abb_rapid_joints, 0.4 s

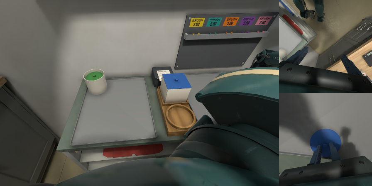R joints 84 104 -119 48 -63 66 -139, 103 -789 889, 0 0 -100, 97 -23 0, 27. L joints 151 58 -112 108 -51 110 -129, 331 279 1273, 0 0 -100, 0 100 0, 110. Torso joints 439. Base. Head -40 45. Camera 91 -52 1369, 54 -46 -71, -65 -76 0
T_ROB_R: MoveAbsJ [83.7,104.1,-119.0,47.5,-63.4,65.9,-139.5], vmax, fine, tool0;
T_ROB_R: g_MoveTo 26.7;
T_ROB_L: MoveAbsJ [151.1,58.4,-112.0,108.1,-50.8,109.9,-129.4], vmax, fine, tool0;
T_ROB_L: g_MoveTo 110.0;
Set_torso [438.8];
Set_base [0.0,0.0,0.0];
Set_head [-40.2,45.1];

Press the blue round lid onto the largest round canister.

T_ROB_R: MoveAbsJ [84.9,102.8,-123.6,46.3,-60.3,63.9,-140.6], vmax, fine, tool0;
Set_base [-0.1,-0.1,0.0];
